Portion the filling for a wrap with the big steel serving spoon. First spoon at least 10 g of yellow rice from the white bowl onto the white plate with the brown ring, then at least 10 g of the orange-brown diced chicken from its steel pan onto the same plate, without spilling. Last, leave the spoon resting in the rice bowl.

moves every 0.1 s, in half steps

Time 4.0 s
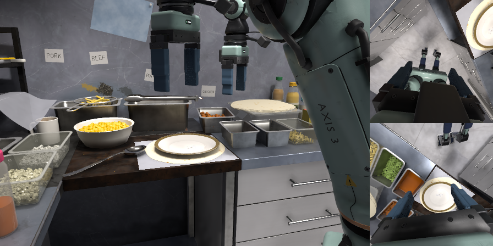C514 R538529453500600500447500415094e597486411 L497517382500600500553500585094e528485320

hold
R500494500 L500494500
R498480500e500480500 L498480500e491482497
R498460502e500458500 L498460502e485462494
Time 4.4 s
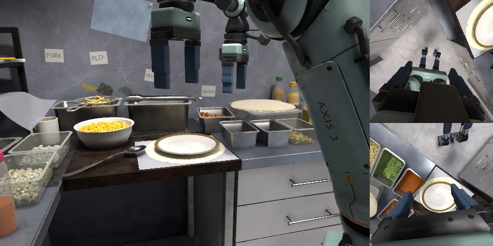C514 R538527453500600500447500415094e597486411 L497514382500600500553500585094e528484320

R496442503e500442500 L496442503e480444491
R494438503500500500500e498440500 L494438503500500500500e483442495
R496444501e500440500 L496444501e484442490
R500450500e502440500 L500450500e484440488
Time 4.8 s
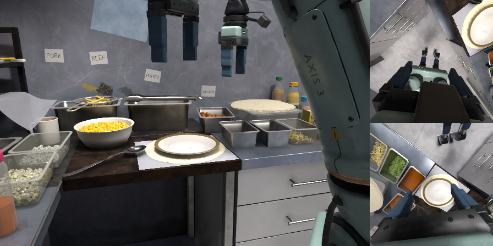C514 R537516454500600500447500415094e597475411 L496503383500600500553500585094e524474319

R502460500e506440497 L502460500e483438482
R502476500e508446497 L502476500e482446479
R504494497 L502494498e487470484
hold
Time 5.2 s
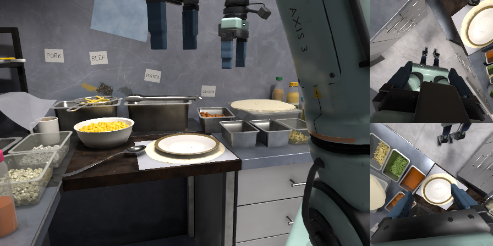C514 R537512454500600500447500415094e598465411 L496499383500600500553500585094e521464316

hold
hold
hold
R488502502500496498500 L491500493
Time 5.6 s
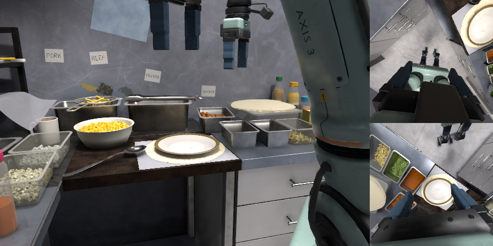C514 R538512453500600500447500415094e598465410 L497499382500600500553500585094e521464316

R482508501497490496497 L488502478
R475512494497480494500 L484502452
R464518490494470491495 L477500433
R447526488494460487500 L466502414
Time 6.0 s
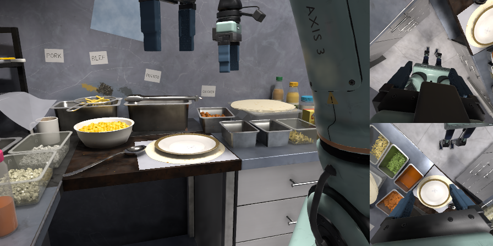C514 R532514452505600498460500408088e594466413 L494499373500600500553500585094e521464309

R432534491495452485495 L458502402
R421540488495442481500 L453504388
R415544487496436478495 L452502380
R411546486498432478500 L452504376
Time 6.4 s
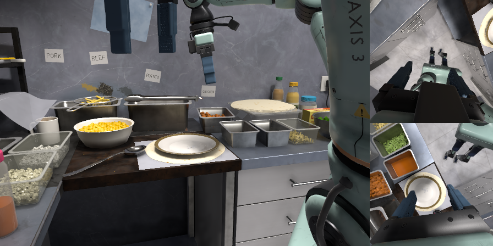C514 R518522450518598499497500400078e578471420 L485500351500600501553500585094e523465293

R409546488502430477496 L452504376
R407544491504430477500 L454504382
R408546493506432477496 L458502389
R406546493511434478500 L462502403
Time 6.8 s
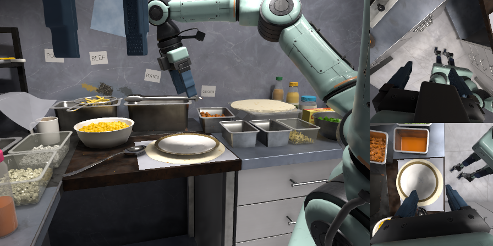C514 R500531448531594513542499409070e557481423 L477501329500600501553499585094e527467281

R408548495513434480500 L466502416
R408548495517436479500 L476502439
R410548496519440479496 L485502460
R413550498523446480500 L493500481
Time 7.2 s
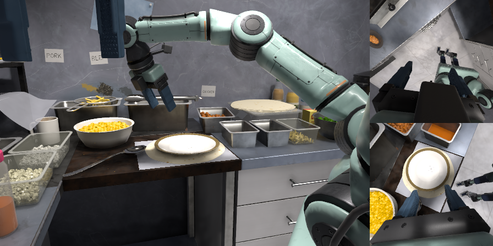C514 R483540447534587536575499433066e539491417 L473501318500600501553500585094e529468276

R415550498525448482500 L497500492
R415552498530452483500
R415552500532454485500
R413554500534454486500
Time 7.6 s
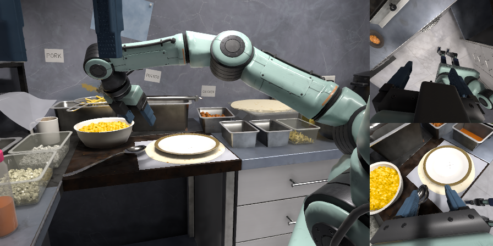C514 R467550446528574561591499460066e526503408 L472501318500600500553500585094e529469276

R415552500535456488500
R418548497533458491500
R427542498530462495500
R437534498526468498500
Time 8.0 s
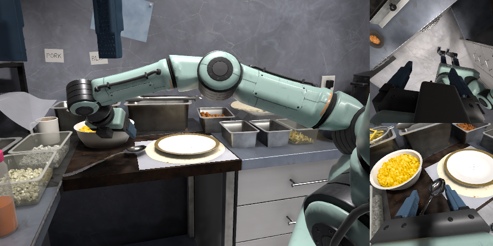C514 R452559445513558580599499485066e519513400 L472501318500600500553500585094e529469276

R451528500520476499500
R465520500514482500500
R478512500508488501500
R488506500
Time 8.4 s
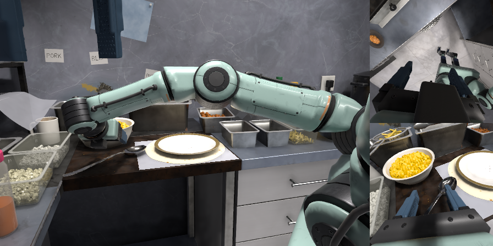C514 R445562445504551586600499496066e517517396 L472501318500600500553500585094e529469276

R494504501502498502500
hold
R500500500
hold
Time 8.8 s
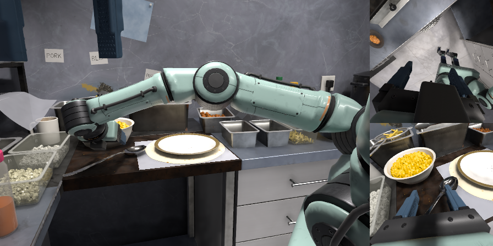C514 R445563445503550586600500496066e516518396 L472501318500600500553500585094e529469276

hold
R500506500
R500516500
R502530500
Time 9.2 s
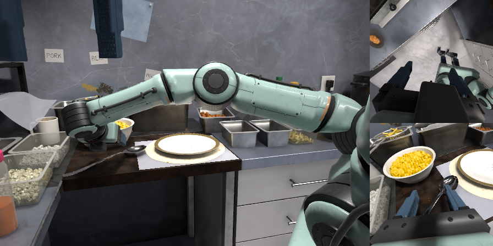C514 R445565445503550586600500496066e516518396 L472501318500600500553500585094e529469276

R502540500
R502544500
R502544498
R505534493
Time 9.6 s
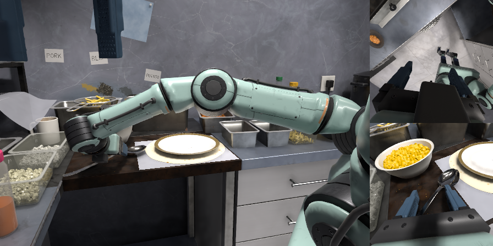C514 R446573444504550586600500496066e515522396 L472501318500600500553500585094e529469276

R509522491500502500500e499504506
R512510488
R514506484500504500500
R516502483500506500500
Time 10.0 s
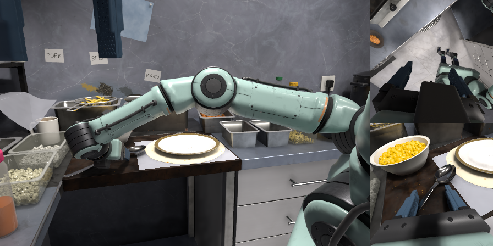C514 R448575442505550587600500494066e515521397 L472501318500600500553500585094e529468276

R517500481500506500492
R515500481498508500500
R515500479500508498492
R513500482500510498500
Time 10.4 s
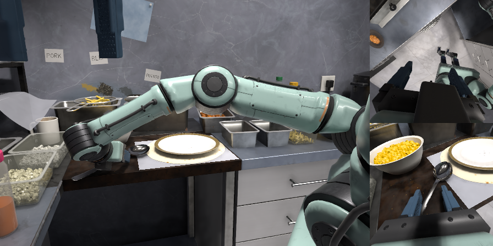C514 R451575438509550586599500489049e515520396 L472501318500600500553500585094e529468276

R513500482500510500492
R514500484500510500500
R514500486500510500495
R512500488500510500500
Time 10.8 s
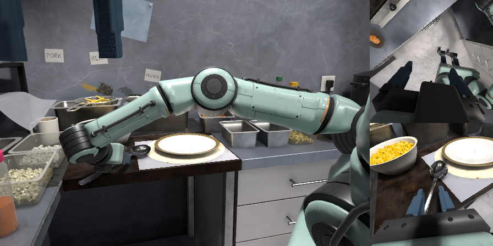C514 R453575435515550585598500483036e515521394 L472501318500600500553500585094e529468276

R511500490500508500500
R507500493500506500500
R505502495
hold
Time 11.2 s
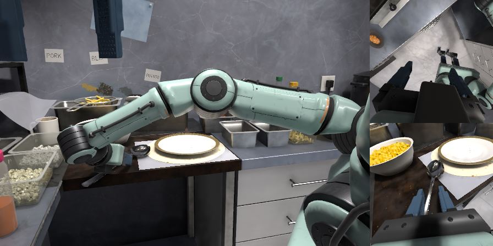C514 R455575434518550585598500479036e515522393 L472501318500600500553500585094e529468276

R502500500500500500497
hold
R500500500500500500467
hold
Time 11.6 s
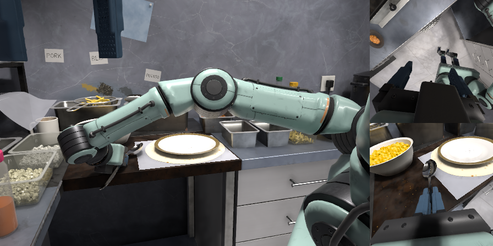C514 R455575434518550585598500479008e515521393 L472501318500600500553500585094e529468276

hold
hold
hold
hold
R501498504
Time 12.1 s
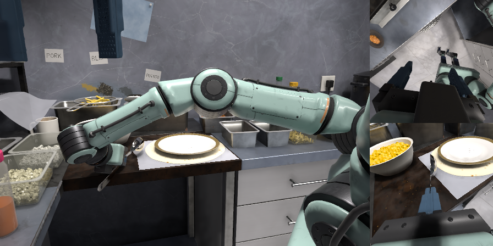C514 R455575434518550585598500479002e515521393 L472501318500600500553500585094e529468276

R501494508500496500500
R505486517500490500500
R506480527498484500500
R510482539498476500500
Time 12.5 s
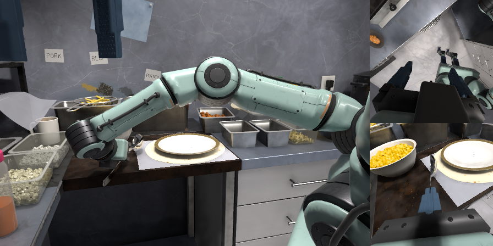C514 R456572438512551585599500487002e517516396 L472501318500600500553500585094e529468276

R512486551498470500500
R516492558498466500500
R516496560496464501500
R517504556496468501500e547454555
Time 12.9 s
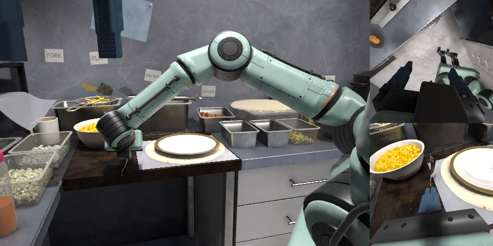C514 R458571448492552585600500509002e525503406 L472501318500600500553500585094e529468276

R514508548498474500500
R509512533500482500500
R505512521500488500500
R502510512500492500500
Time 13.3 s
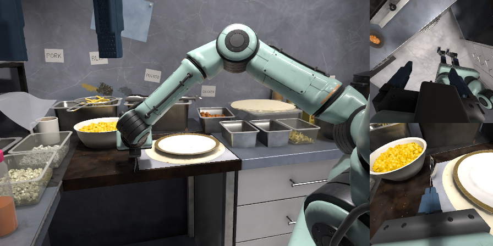C514 R460573454482553583598501521002e531499413 L472501318500600500553500585094e529468276

R502508510500496500540
R501504506500498500540
R501502504500500500531
R500500500
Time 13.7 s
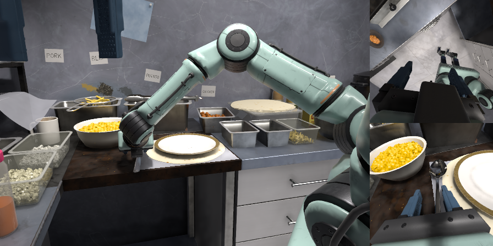C514 R460574456481553582598501522050e531498414 L472501318500600500553500585094e529468276

hold
hold
hold
hold
R502500498502502500500
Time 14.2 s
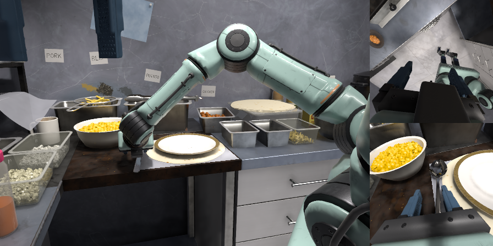C514 R460574455481553582598501522050e531498414 L472501318500600500553500585094e529468276

R504500497504506499500
R507500495504508501500
R509500494504510501500
R511500494504512501497
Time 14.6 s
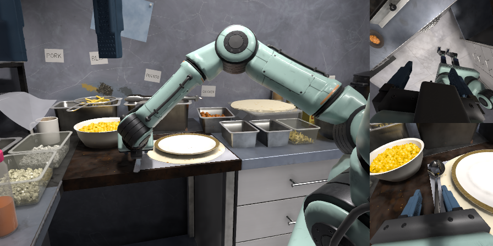C514 R461574455485551585598501518050e530499412 L472501318500600500553500585094e529468276

R509500494506514499500
R509500494506514499497
R507502495504510499500
R508502497504508499496
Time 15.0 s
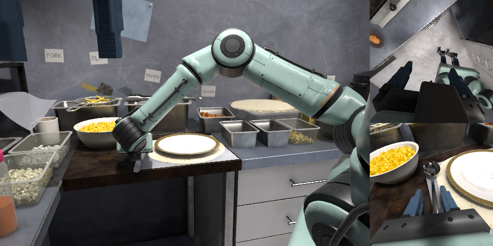C514 R463574454492548587600500509044e528501410 L472501318500600500553500585094e529468276

R506502497502506500500
R504500497502504500500
hold
hold
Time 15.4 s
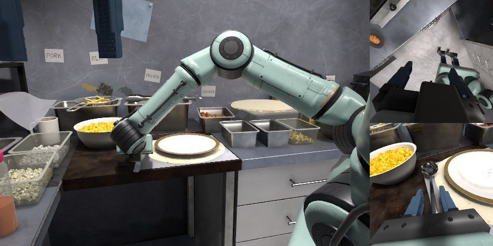C514 R464574453495547588600500506040e527502409 L472501318500600500553500585094e529468276

hold
R500500500500500500460
hold
hold
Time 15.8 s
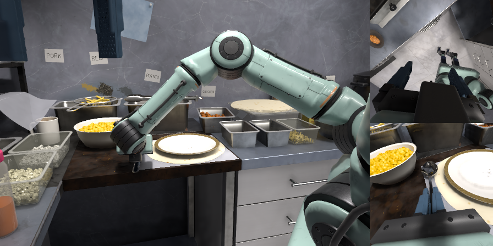C514 R464574453495547588600500506011e527502409 L472501318500600500553500585094e529468276

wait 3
R502492502498500500500
R504482501
R508464501494498501500
R512450500490496500500
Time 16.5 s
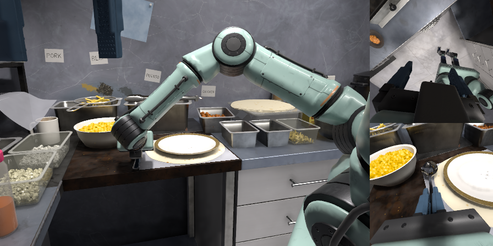C514 R465571453494549587600500507011e529499410 L472501318500600500553500585094e529468276

R516428501486490498500
R521416503481484497500
R521410503475476496500
R517414503473472494500
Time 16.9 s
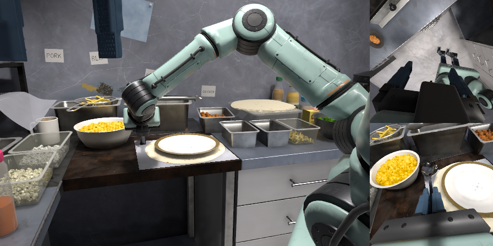C514 R468557454487559579599500517011e542487414 L472501318500600500553500585094e529468276

R509420503470468493500
R498430502468466491500
R488436502468466491500
R485446505470464489500
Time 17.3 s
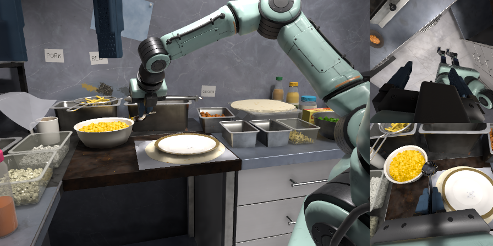C514 R468543454475575561593500538011e555479418 L472501318500600500553500585094e529468276

R479456507471464486500
R478466512471464484500
R472476513473464482500
R468482515474464480500
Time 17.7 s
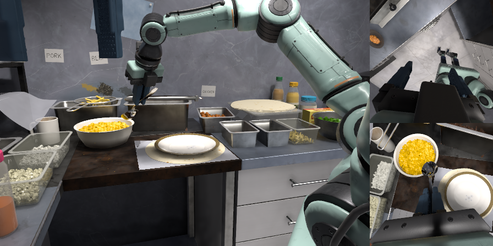C514 R464536456472588539581500558011e555482423 L472501318500600500553500585094e529468276

R468488515479468481500
R470492513481472483500
R477494510488480488500
R485496505492486491500
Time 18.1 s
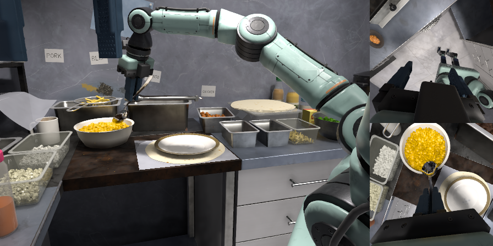C514 R459534458477595522569500572011e543493425 L472501318500600500553500585094e529468276

R492496503
hold
hold
hold
R498504502
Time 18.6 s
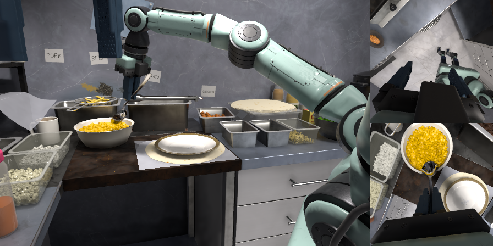C514 R458534458478595520567500574011e539496424 L472501318500600500553500585094e529468276

R497512505
R493524507
R489532510
R486538512500500502500
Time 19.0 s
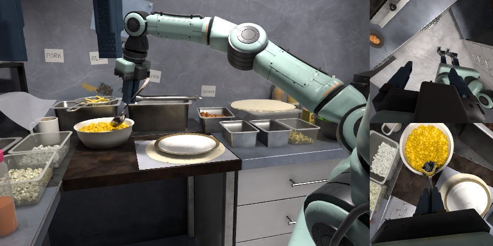C514 R457537460478595520567500574011e539498424 L472501318500600500553500585094e529468276

R482542515
R482540517503500504500
R482538517
R482536517505500503500
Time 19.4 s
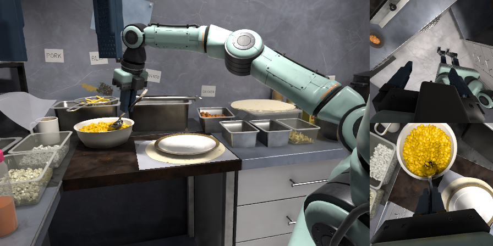C514 R453545463476595521567500574011e537501426 L472501318500600500553500585094e529468276

R481534517505500505500
R481532517508500509500
R482532517510500513500
R481528517512500514500
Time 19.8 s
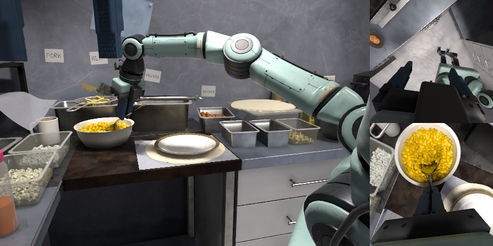C514 R450551466471592526567500574011e537503427 L472501318500600500553500585094e529468276

R481522519512500514500
R479516520512500514500
R481512519512500514500
R484508515514500514500
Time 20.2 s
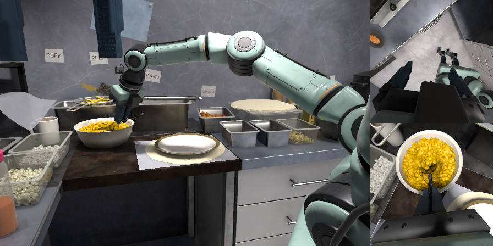C514 R446554469463587533567500574011e540501429 L472501318500600500553500585094e529468276

R488502512517500518500e519484507
R493498505519500519500e527470504
R498498500520500523500
R504494497522500525500
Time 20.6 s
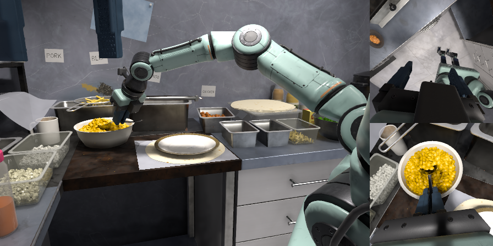C514 R444555471453577543567500574011e544496429 L472501318500600500553500585094e529468276

R507494493522500525500
R509492491522500525500
R511490490522500525500
R511492490520500523500
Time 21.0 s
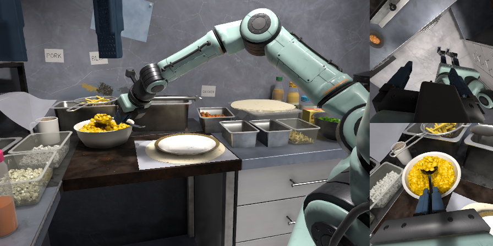C514 R446554469441561553567500574011e548488424 L472501318500600500553500585094e529468276

R509494491517500519500
R505494495512500514500
R504496497508500509500
R502496500505500505500
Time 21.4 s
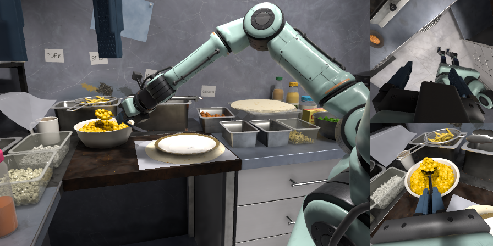C514 R447553468436550558567500574011e549486423 L472501318500600500553500585094e529468276

R500498500
hold
hold
hold
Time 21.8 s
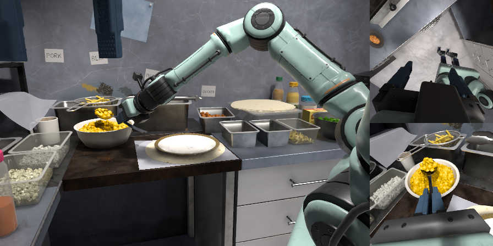C514 R447553468435549559567500574011e549486423 L472501318500600500553500585094e529468276

hold
R505498495500504502500
R511498490500508502500
R517498479502514502500
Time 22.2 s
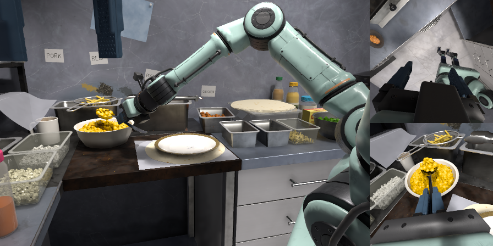C514 R448553467436548560569500573011e549486423 L472501318500600500553500585094e529468276

R524500472502522502500
R530502463502530502500
R538502457502536502500
R543502454502540502500
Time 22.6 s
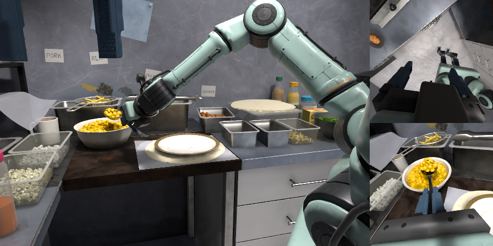C514 R454553461447547571580500559011e547484418 L472501318500600500553500585094e529468276

R547500454502542502500
R550500455502542500500
R552502457502540500500
R555504463500538498500
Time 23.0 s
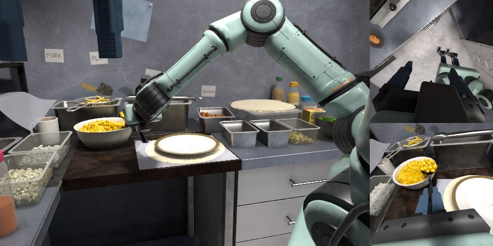C514 R463553453468546583593500536011e543484412 L472501318500600500553500585094e529468276

R557504466500534498500
R562506470498530498500
R564508471496528499500
R567510475494522499500
